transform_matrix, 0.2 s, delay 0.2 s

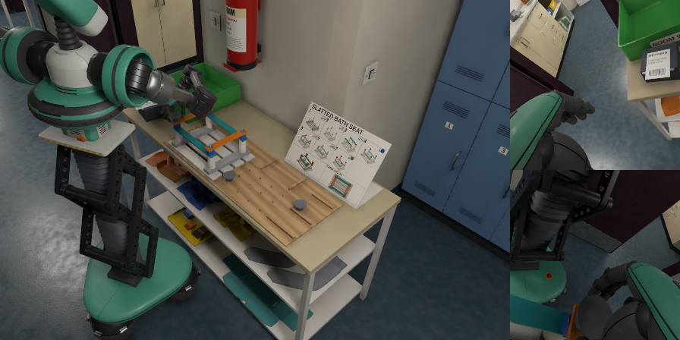R 400 -101 173, 0 1 -100, -75 66 0, 47, tips 15 16 124, 23 78 125, 7 78 125, -10 40 66, -21 40 59. L 329 379 331, 0 0 -100, -100 -1 0, 96, tips 15 12 123, 21 -106 124, 4 -106 125, -13 -107 122, -28 -104 102. Base. Camera -978 -984 1220, 72 26 -65, 35 -94 2
right matrix: -0.662 -0.749 0.004 0.400 -0.749 0.662 0.009 -0.101 -0.009 0.003 -1.000 0.173; gripper: 0.047; thumb: 0.015 0.016 0.124; index: 0.023 0.078 0.125; middle: 0.007 0.078 0.125; ring: -0.010 0.040 0.066; little: -0.021 0.040 0.059
left matrix: 0.008 -1.000 -0.005 0.329 -1.000 -0.008 -0.002 0.379 0.002 0.005 -1.000 0.331; gripper: 0.096; thumb: 0.015 0.012 0.123; index: 0.021 -0.106 0.124; middle: 0.004 -0.106 0.125; ring: -0.013 -0.107 0.122; little: -0.028 -0.104 0.102
base: 0.000 0.000 0.000

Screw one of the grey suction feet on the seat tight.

right matrix: -0.620 -0.785 0.000 0.400 -0.785 0.620 0.001 -0.102 -0.001 0.000 -1.000 0.175; middle: 0.007 0.077 0.125; ring: -0.010 0.041 0.066
left matrix: 0.008 -1.000 -0.005 0.329 -1.000 -0.008 -0.003 0.379 0.003 0.005 -1.000 0.331
